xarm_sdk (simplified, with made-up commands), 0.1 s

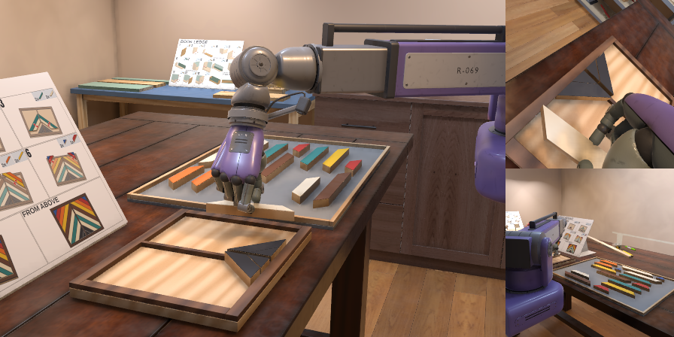R 494 413 58, 1 -26 -97, -5 96 -26, 3, tips 18 30 105, 18 63 105, 7 33 70, -8 28 65, -17 31 56. Base. Camera 177 1310 392, 32 -91 -27, -94 -33 1
arm.set_servo_cartesian([494.3, 412.8, 57.9, -164.9, 0.0, -176.9])
arm.set_gripper_position(28)
arm.move_thumb(17.9, 29.6, 105.5)
arm.move_index(18.1, 62.9, 104.8)
arm.move_middle(6.6, 32.5, 70.5)
arm.move_ring(-8.1, 28.4, 64.6)
arm.move_little(-16.7, 31.4, 56.0)
base.move(0.0, 0.0, 0.0)

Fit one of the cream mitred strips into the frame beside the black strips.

arm.set_servo_cartesian([486.6, 467.3, 57.9, -164.8, 0.0, -193.9])
arm.set_gripper_position(0)
arm.move_thumb(17.9, 37.8, 100.5)
arm.move_index(19.2, 54.6, 101.4)
arm.move_middle(6.6, 32.6, 70.5)
arm.move_ring(-8.3, 28.5, 63.1)
arm.move_little(-16.2, 31.4, 56.7)
